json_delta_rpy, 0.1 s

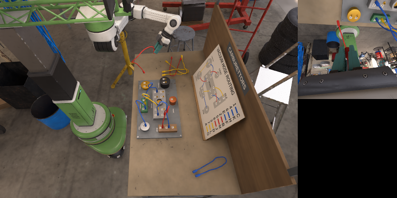R 589 189 312, -55 -18 -82, 31 -95 0, 12. Base. Camera 591 -746 1125, -5 55 -84, 100 0 -7

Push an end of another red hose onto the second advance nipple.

{"arm": {"position": {"x": -0.3, "y": -1.8, "z": -6.2}, "rotation": {"roll": -0.1, "pitch": 0.0, "yaw": -3.5}, "grip": 0.00}}
